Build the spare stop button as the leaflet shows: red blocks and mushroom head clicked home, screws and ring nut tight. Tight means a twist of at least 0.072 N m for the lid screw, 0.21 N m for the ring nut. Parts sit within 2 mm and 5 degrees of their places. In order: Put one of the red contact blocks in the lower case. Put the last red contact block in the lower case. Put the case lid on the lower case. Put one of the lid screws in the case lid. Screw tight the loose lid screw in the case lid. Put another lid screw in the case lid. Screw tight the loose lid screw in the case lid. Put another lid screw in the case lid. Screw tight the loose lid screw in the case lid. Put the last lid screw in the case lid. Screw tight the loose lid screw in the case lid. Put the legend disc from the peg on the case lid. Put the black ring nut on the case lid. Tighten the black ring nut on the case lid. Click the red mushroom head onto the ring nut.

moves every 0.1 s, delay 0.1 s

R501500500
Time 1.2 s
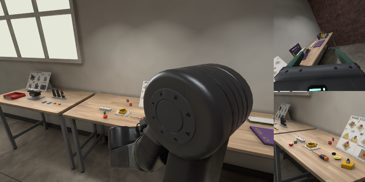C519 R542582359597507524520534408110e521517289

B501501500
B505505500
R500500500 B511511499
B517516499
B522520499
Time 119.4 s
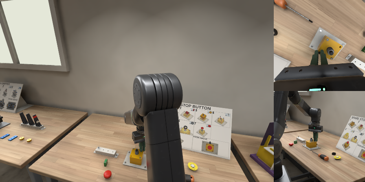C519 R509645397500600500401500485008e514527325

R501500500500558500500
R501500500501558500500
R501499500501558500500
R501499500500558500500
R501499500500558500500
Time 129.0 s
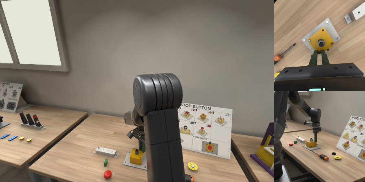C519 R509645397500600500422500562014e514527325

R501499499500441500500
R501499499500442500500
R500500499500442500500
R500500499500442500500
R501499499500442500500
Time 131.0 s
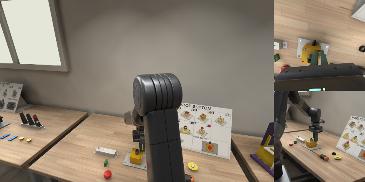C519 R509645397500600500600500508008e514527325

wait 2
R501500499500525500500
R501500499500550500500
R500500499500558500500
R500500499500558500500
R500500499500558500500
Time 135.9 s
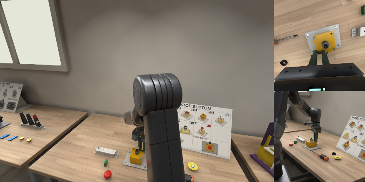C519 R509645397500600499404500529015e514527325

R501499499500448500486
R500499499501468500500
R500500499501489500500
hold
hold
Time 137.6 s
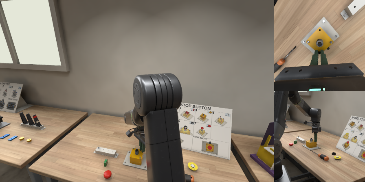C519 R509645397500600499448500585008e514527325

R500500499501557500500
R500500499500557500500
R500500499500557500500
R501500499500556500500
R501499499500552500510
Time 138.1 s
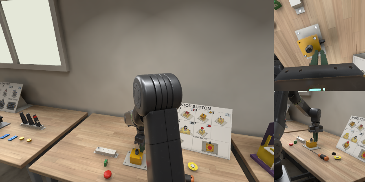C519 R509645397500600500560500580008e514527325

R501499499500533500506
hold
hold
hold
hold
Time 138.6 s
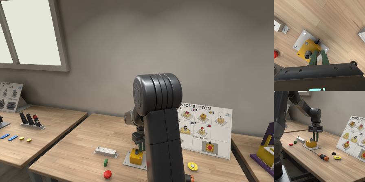C519 R509645397500600500586500550014e514527325

R499488499
R496477499501495500500
R485478501501478500500
R473486503500461500500
R466494505499452500500
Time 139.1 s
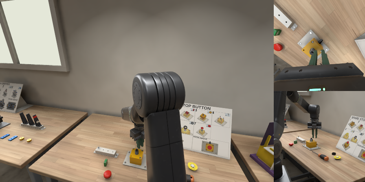C519 R504637397500600501572500569014e514526322

R464500505499449500500
R464503505500449501500
R464504505500448501503
R465503505500448500500
R464503505500449500500
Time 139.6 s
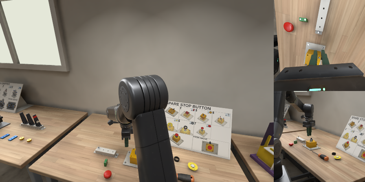C519 R482638400501600500473500596014e504530326

R464503504500449501500
R464503504500448501500
R465503505500448501500
R465502505500448500500
R464503505500448500500
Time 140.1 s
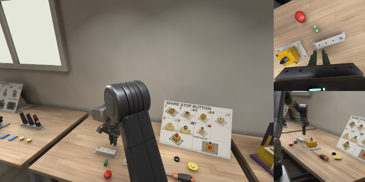C519 R461640403501600500404501529017e493535330

R464503505500448501503
R464503505500449501500
R466503504500451500500
R474509503500462500500
R484514502500476501500
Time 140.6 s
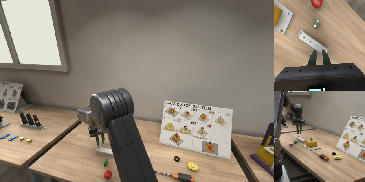C519 R444642405501600499416500446020e484541333

R493509501500489501500
R499502500501497500500
hold
hold
R501504499
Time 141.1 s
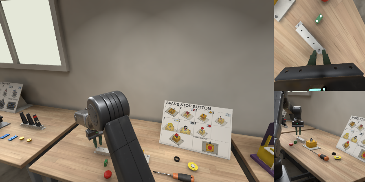C519 R441646406501600500425500434020e481544334

R501508499500500501496
R501509500
R501507500
R501504499
hold
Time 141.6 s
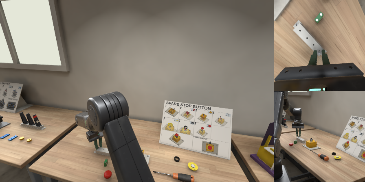C519 R441650406500600500425500434016e480545336

hold
R501499499500500500484
hold
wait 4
R500491499
R500482499
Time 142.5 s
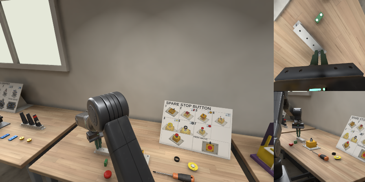C519 R441650406500600500425500434008e480545336

R502474499500499500500
R504472498500495500500
R514476494500480500500
R525482490500465500500
R530489488500457500500
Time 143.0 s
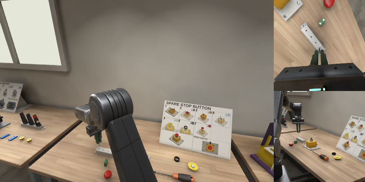C519 R445637404500600500441500419008e487538330

R532495487500454499500
R532497487500453499500
R532497487500453500500
R532498487500454500500
R532498487500453500500
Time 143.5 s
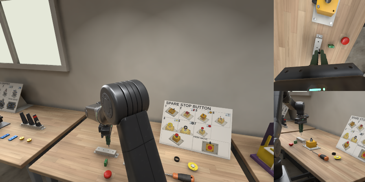C519 R461635399500600500517500401008e495532325

R532497487500453500500
R532497487500453500500
R532498487500453499500
R532498487500453499500
R532498487500453500500
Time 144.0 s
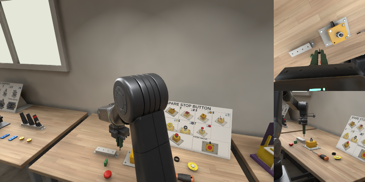C519 R480634392500600500592499460008e507525317

R531498487500455500500
R524503490500465500500
R515509494500478500500
R507507497500489500500
hold
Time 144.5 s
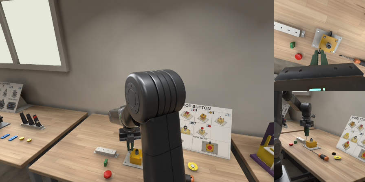C519 R492635387500600500598500521008e511523314

R501499499
hold
hold
R500503499
R500506499
R501508499
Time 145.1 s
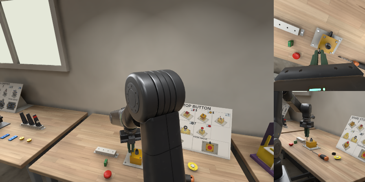C519 R493637387500600500597500524008e511524315

R501510499
R501514499
R501515499
R500511500
R501506499
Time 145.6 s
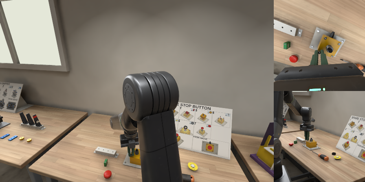C519 R493644387500600500597500524008e509525318

R501503499
hold
hold
R501501499500525500500
R501501499500550500500
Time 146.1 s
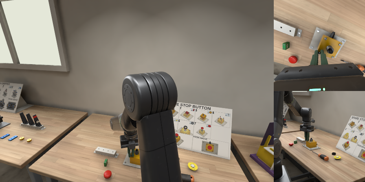C519 R493645387500600500598500519008e509525319

R501501499500558500500
R501501499500559500500
R501501499500559500500
R501501499500559500500
R501501499500559500500
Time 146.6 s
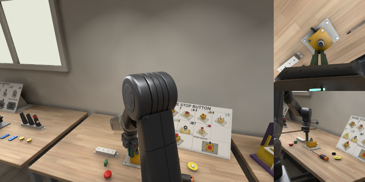C519 R493645387500600500561500421008e509525319

R501501499500558500500
R501501499500558500500
R501501499500559500500
R501500499500559500500
R500500499500559500500
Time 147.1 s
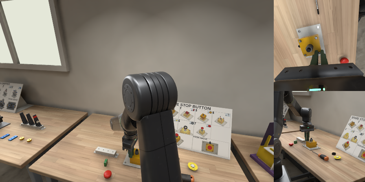C519 R493645387500600500455500411008e509525319

R500500499500559500500
R500500499500558500500
R500500499500558500500
R500500499500558501500
R500500499500559501500
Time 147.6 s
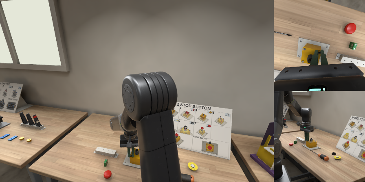C519 R493645387500600500400500502008e509525319

R500500499500559500500
R500500499500558500500
R500500499500558500500
R500500499500558500500
R500500499501558500500
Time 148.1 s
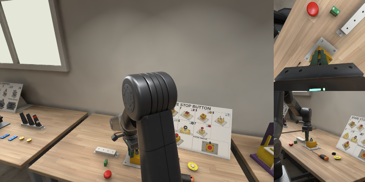C519 R493645387500600500459500591008e509525319

R500500499501558500500
R500500499500558501500
R500500499500558501500
R501500499500554500510
R500500499500534500506
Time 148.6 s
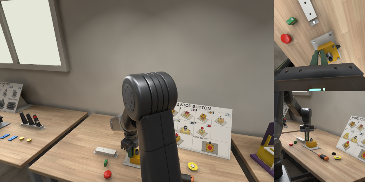C519 R493645387500600500563500577008e509525319

hold
hold
hold
hold
hold
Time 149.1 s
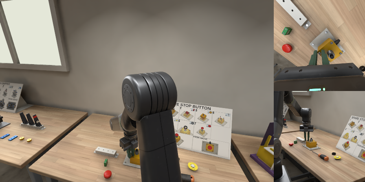C519 R493645387500600500577500564014e509526319

hold
R502498499500475500500
R502497499500451500500
R501498499500443500500
R500499500500442500500
R501499500500442500500
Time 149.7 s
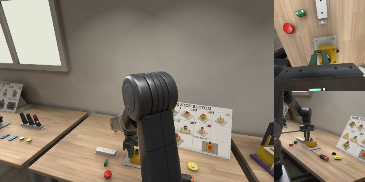C519 R493645387500600500506500600014e509525319

R501499499500442501500
R501499499500441501500
R501500499500441500500
R500500499500442500500
R500499499500442500500
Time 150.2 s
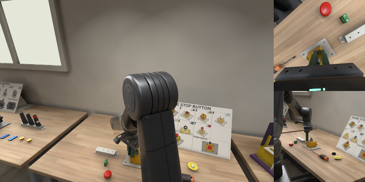C519 R493645387500600500418500558014e509525319

R501499499500442500500
R501499499500442500500
R501500499500442500500
R501500499500442500500
R501499499500442500500
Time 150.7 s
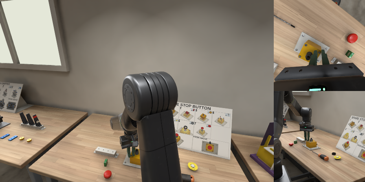C519 R493645387500600499412500452014e509525319

R501499499501442500500
R500499499501441500500
R500499499500441500500
R501500500500442500500
R501500500500442500500
